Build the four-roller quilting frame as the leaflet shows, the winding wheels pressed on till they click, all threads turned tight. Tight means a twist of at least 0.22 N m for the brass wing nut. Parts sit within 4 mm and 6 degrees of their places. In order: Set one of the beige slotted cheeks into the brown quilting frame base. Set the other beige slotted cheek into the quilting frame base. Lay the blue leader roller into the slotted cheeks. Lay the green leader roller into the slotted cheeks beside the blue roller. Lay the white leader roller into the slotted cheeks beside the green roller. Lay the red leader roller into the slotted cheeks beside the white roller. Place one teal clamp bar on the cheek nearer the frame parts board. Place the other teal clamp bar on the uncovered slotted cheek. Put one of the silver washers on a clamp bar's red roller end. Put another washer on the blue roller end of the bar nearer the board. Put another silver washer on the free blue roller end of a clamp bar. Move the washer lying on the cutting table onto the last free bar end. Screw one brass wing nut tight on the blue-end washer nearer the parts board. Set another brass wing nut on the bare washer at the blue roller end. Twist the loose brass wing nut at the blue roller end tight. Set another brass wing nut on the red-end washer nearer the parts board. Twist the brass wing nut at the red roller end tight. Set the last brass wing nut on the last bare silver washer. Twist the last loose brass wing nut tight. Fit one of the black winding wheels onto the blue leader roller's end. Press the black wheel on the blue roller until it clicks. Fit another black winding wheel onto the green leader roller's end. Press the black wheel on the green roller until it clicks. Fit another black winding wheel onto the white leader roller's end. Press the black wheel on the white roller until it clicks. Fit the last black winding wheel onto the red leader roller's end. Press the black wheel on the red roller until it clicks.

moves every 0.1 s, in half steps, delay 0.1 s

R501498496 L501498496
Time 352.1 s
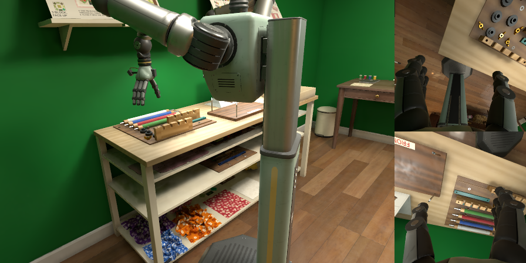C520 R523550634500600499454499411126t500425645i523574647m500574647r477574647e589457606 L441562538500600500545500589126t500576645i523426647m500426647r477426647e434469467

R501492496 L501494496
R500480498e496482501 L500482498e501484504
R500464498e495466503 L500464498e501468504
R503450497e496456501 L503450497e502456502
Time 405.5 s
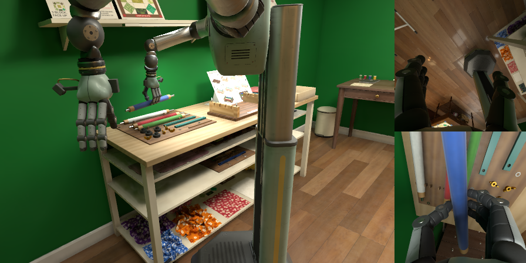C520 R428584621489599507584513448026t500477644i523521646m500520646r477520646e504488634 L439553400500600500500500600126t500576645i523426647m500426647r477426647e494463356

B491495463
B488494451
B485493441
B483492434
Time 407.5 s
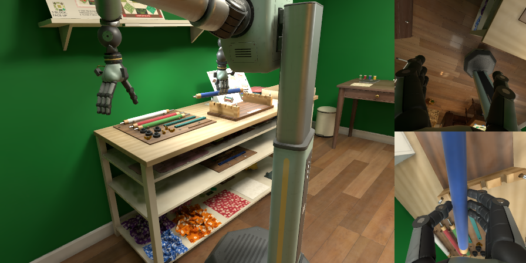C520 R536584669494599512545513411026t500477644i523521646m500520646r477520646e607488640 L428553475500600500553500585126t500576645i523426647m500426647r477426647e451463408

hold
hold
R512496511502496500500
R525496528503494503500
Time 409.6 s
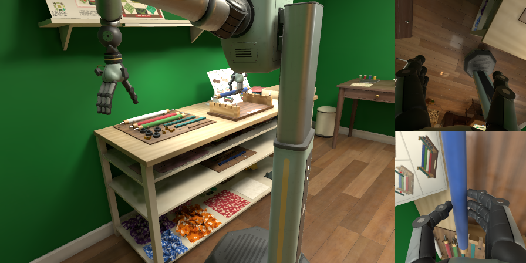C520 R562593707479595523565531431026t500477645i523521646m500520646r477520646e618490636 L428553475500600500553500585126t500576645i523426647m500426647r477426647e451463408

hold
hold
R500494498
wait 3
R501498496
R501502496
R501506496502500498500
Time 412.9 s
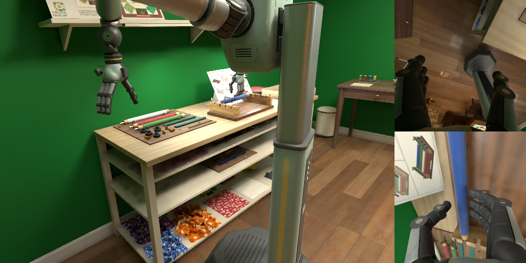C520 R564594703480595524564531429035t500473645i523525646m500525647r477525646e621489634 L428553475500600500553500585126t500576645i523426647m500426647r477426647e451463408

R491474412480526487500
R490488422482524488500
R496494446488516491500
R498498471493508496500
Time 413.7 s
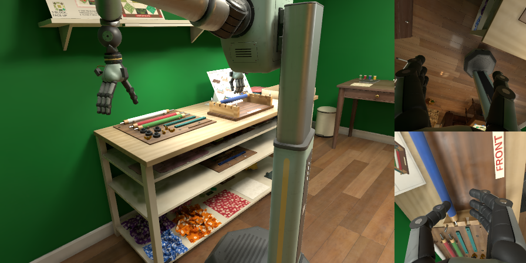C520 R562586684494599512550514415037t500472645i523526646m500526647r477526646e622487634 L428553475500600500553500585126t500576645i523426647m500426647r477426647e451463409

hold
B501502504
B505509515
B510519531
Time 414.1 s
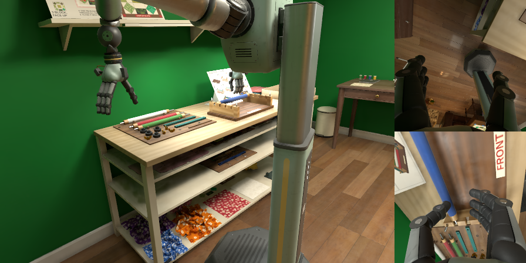C520 R560587684493599512551514415037t500472645i523526646m500526647r477526646e621487634 L428553474500600500552500585126t500576645i523426647m500426647r477426647e451463408

B514528545
B517536558
B519541567
B520543570
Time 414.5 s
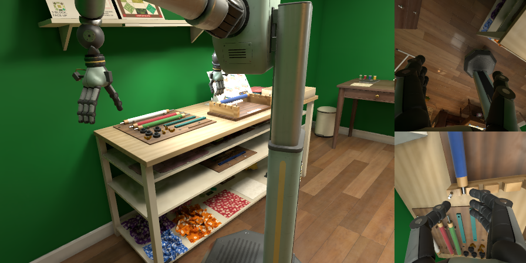C520 R520587673492599511563514424037t500472645i523526646m500526647r477526646e593487633 L420553446500600500539500592126t500576645i523426647m500426647r477426647e453463387

B519542569
B518539565
B515533555
B513526544
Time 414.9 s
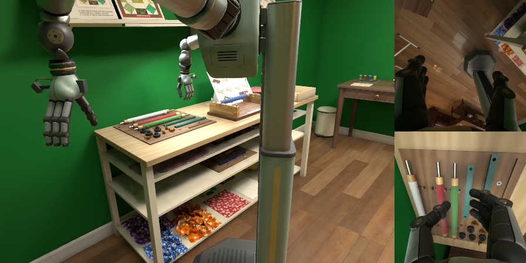C520 R471586648490599509577514438037t500472645i523526646m500526647r477526646e550487624 L417554406500600500520500598126t500576645i523426647m500426647r477426647e462463355

B508516528
B504507513
hold
hold
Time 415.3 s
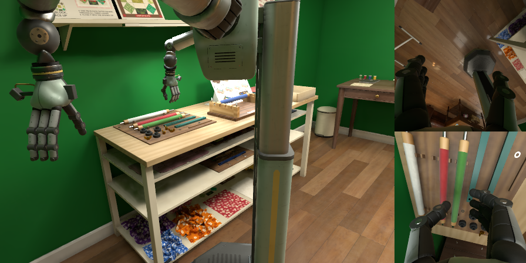C520 R454586637490599509581514443037t500472645i523526646m500526647r477526646e530487617 L418554391500600501513499599126t500576645i523426647m500426647r477426647e468463341

hold
hold
hold
hold
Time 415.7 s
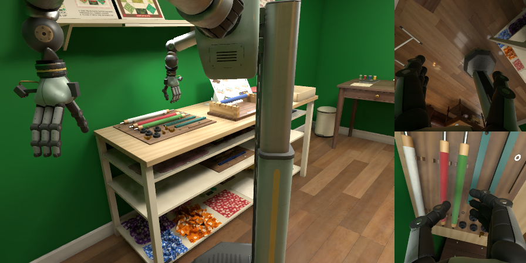C520 R455587639489599508581514443037t500472645i523526646m500526647r477526646e530487617 L419553393500600500513500599126t500576645i523426647m500426647r477426647e467463342

hold
hold
hold
R510506510498504498500
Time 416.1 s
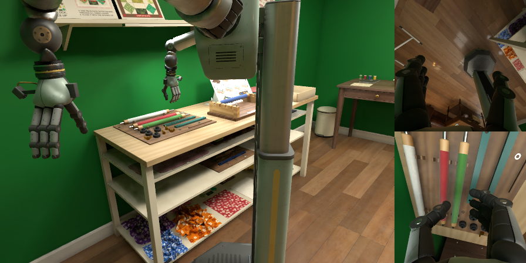C520 R455586638489599508581514443037t500472645i523526646m500526647r477526646e530487617 L419553392500600500513500599126t500576645i523426647m500426647r477426647e467463341

R519516525495508495500
R533528544492512492500
R544538563490516490500
R552542573488520487500
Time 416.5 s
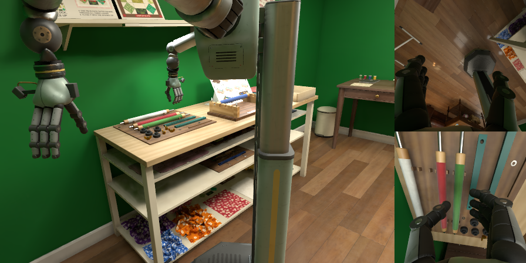C520 R460591646494600504577507437037t500472645i523526646m500526647r477526646e528488617 L419553392500600500513500599126t500576645i523426647m500426647r477426647e467463342

R552540571488520487500
R541530554492516490500
R526518532495510495500
R515510516498506498500
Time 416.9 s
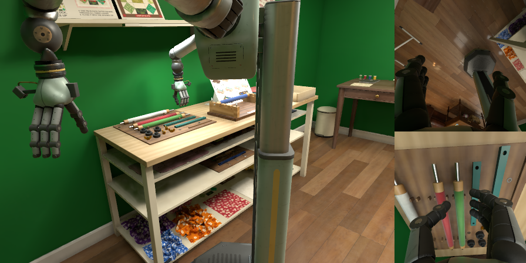C520 R469599659503600497569496427037t500472645i523526646m500526647r477526646e518493616 L419553393500600500513500599126t500576645i523426647m500426647r477426647e467463342

R507508504500502498500
hold
hold
hold
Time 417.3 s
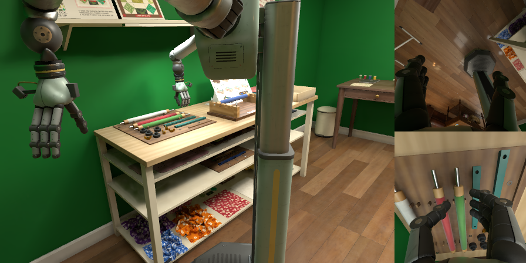C520 R470601660504600496567495426037t500472645i523526646m500526647r477526646e514495616 L419553392500600500513500599126t500576645i523426647m500426647r477426647e467463341

hold
hold
R500498498
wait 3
R490500488
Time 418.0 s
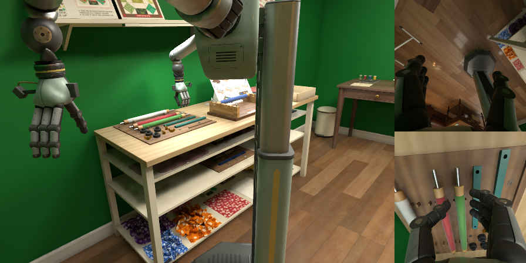C520 R470601660504600496567495426037t500472645i523526646m500526647r477526646e514495616 L419553393500600500513500599126t500576645i523426647m500426647r477426647e467463342

R477504474
R456510458
R443514444
R435516434
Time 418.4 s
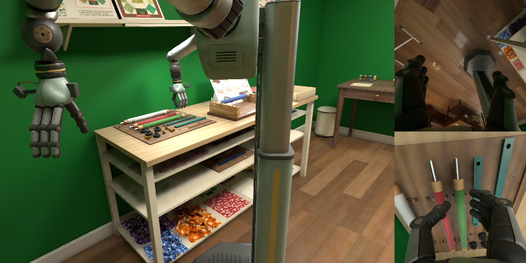C520 R465603656504600496567495426037t500472645i523526646m500526647r477526646e512496615 L419553393500600500513500599126t500576645i523426647m500426647r477426647e467463342

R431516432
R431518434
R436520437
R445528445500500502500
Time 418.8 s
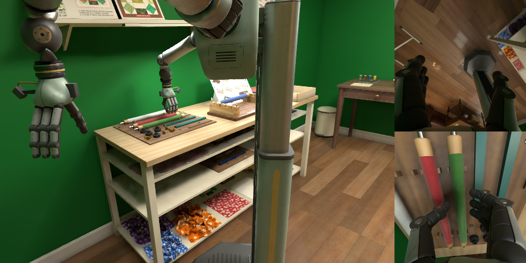C520 R449607642504600496568495426037t500472645i523526646m500526647r477526646e504499613 L419553392500600500513500599126t500576645i523426647m500426647r477426647e467463342

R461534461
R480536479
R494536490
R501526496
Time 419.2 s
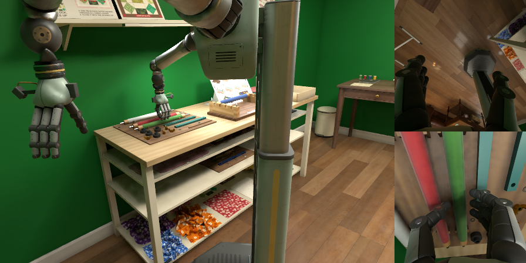C520 R440614633503600496568495426037t500472645i523526646m500526647r477526646e497504609 L419553392500600500513500599126t500576645i523426647m500426647r477426647e468463341

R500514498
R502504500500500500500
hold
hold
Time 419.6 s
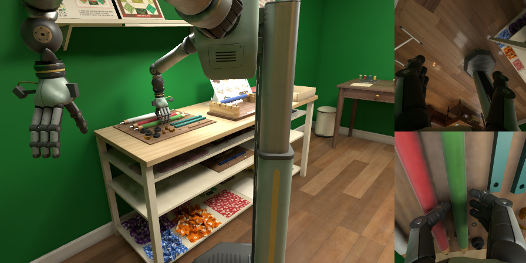C520 R440618633503600496568495426037t500472645i523526646m500526647r477526646e495506608 L419553392500600500513500599126t500576645i523426647m500426647r477426647e468463341

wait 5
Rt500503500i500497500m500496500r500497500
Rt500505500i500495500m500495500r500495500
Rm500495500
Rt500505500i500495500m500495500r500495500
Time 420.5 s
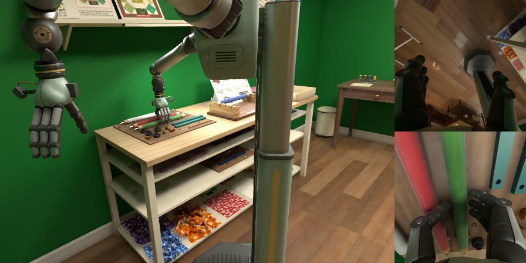C520 R440618633503600496568495426033t500473645i523524646m500524647r477524646e495506608 L419553392500600500513500599126t500576645i523426647m500426647r477426647e468463341

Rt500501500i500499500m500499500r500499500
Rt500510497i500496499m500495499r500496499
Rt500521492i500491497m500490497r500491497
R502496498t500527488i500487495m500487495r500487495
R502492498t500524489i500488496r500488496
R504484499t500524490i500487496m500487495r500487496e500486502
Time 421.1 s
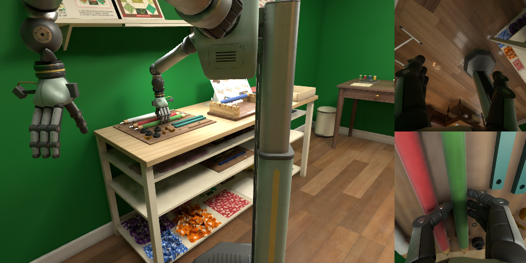C520 R440618633503600496568495426025t500477644i523520646m500520647r477520646e495506608 L419553392500600500513500599126t500576645i523426647m500426647r477426647e468463341

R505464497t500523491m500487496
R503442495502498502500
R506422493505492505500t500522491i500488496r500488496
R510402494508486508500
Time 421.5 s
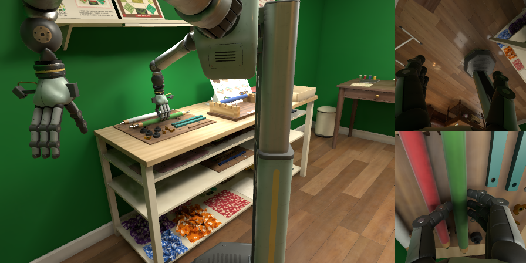C520 R440612633503600497568496427025t500477644i523520646m500520646r477520646e498501610 L419553393500600500513500599126t500576645i523426647m500426647r477426647e468463341

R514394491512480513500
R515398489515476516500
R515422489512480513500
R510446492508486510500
